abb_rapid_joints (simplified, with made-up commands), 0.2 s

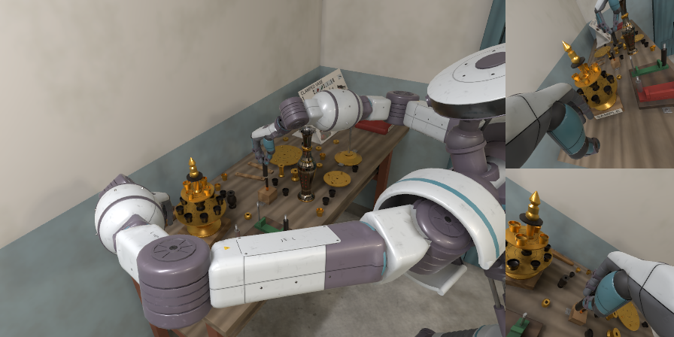R joints 105 26 -76 106 46 -86 67, 755 64 260, 6 1 -100, 99 14 6, 4, tips 22 46 153, 30 66 154, 5 74 155. L joints -42 111 54 84 129 -51 -53, 745 500 203, -1 0 -100, -64 76 0, 43, tips 21 -26 153, 30 -89 155, 5 -90 155. Torso joints 460. Base. Camera -140 765 983, 67 -49 -56, -62 -78 -7
T_ROB_R: MoveAbsJ [105.1,26.2,-76.4,105.8,46.1,-86.1,67.5], v10, fine, tool0;
T_ROB_R: g_MoveTo 3.8;
T_ROB_R: Set_thumb [21.7,45.8,153.1];
T_ROB_R: Set_index [30.1,65.8,154.2];
T_ROB_R: Set_middle [5.3,74.3,154.6];
T_ROB_L: MoveAbsJ [-42.2,110.9,54.4,83.6,129.1,-50.7,-52.5], v10, fine, tool0;
T_ROB_L: g_MoveTo 43.1;
T_ROB_L: Set_thumb [21.1,-25.8,153.1];
T_ROB_L: Set_index [30.0,-89.2,155.0];
T_ROB_L: Set_middle [5.4,-89.5,154.7];
Set_torso [460.3];
Set_base [0.0,0.0,0.0];

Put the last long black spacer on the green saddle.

T_ROB_R: MoveAbsJ [105.1,22.3,-77.0,107.8,44.8,-88.5,70.3], v300, fine, tool0;
T_ROB_R: g_MoveTo 0.0;
T_ROB_R: Set_thumb [21.4,57.8,149.3];
T_ROB_R: Set_index [29.9,60.6,152.0];
T_ROB_R: Set_middle [6.0,66.0,151.2];
T_ROB_L: MoveAbsJ [-42.3,110.9,54.4,83.5,129.1,-50.6,-52.6], v10, fine, tool0;
T_ROB_L: g_MoveTo 43.4;
T_ROB_L: Set_thumb [21.2,-25.5,153.1];
T_ROB_L: Set_index [30.1,-89.2,155.0];
T_ROB_L: Set_middle [5.4,-89.5,154.8];
Set_base [-0.2,0.0,0.0];
